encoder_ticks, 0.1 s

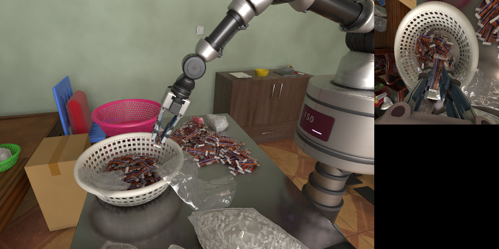R joints 6 63 76 2 15 89, 715 -66 961, 44 -4 -90, -89 10 -44, 21. Torso joints 203. Camera 750 591 1311, -18 -88 -43, -98 19 1
2113,2766,2910,2068,2219,3057,21,203

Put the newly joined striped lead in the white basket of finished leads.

2123,2851,2754,2048,2290,3068,0,203
